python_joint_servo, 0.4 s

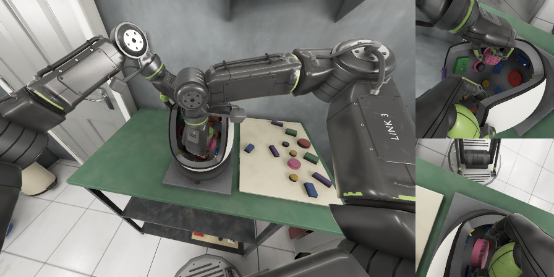R joints 117 26 -102 110 104 -86 -57, 423 -108 182, 56 -46 -68, -49 47 -73, 28, tips 15 17 124, 16 76 126, 6 45 63, -10 43 56, -22 42 51. L joints 99 14 -72 71 104 -84 -67, 534 -21 250, 42 2 -91, 45 86 22, 26, tips 11 -22 124, 25 -63 126, 6 -63 125, -10 -43 56, -22 -41 51. Torso joints 438. Base. Camera 105 -20 508, 71 -18 -68, -24 -97 0
right.servo_j([2.046, 0.452, -1.774, 1.920, 1.807, -1.503, -0.998])
right.gripper.move(0.028)
right.move_thumb(0.015, 0.017, 0.124)
right.move_index(0.016, 0.076, 0.126)
right.move_middle(0.006, 0.045, 0.063)
right.move_ring(-0.010, 0.043, 0.056)
right.move_little(-0.022, 0.042, 0.051)
left.servo_j([1.730, 0.248, -1.257, 1.232, 1.820, -1.459, -1.169])
left.gripper.move(0.026)
left.move_thumb(0.011, -0.022, 0.124)
left.move_index(0.025, -0.063, 0.126)
left.move_middle(0.006, -0.063, 0.125)
left.move_ring(-0.010, -0.043, 0.056)
left.move_little(-0.022, -0.041, 0.051)
torso.move(0.438)
base.move(0.000, 0.000, 0.000)

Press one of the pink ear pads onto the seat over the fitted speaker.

right.servo_j([2.036, 0.169, -2.003, 1.713, 1.664, -1.689, -0.863])
right.gripper.move(0.013)
right.move_thumb(0.016, 0.036, 0.121)
right.move_index(0.017, 0.057, 0.122)
right.move_ring(-0.010, 0.043, 0.057)
left.servo_j([1.729, 0.244, -1.260, 1.231, 1.822, -1.464, -1.179])
left.gripper.move(0.011)
left.move_thumb(0.017, -0.076, 0.094)
left.move_index(0.021, -0.041, 0.117)
left.move_middle(0.005, -0.038, 0.111)
left.move_ring(-0.011, -0.042, 0.056)
left.move_little(-0.021, -0.041, 0.052)
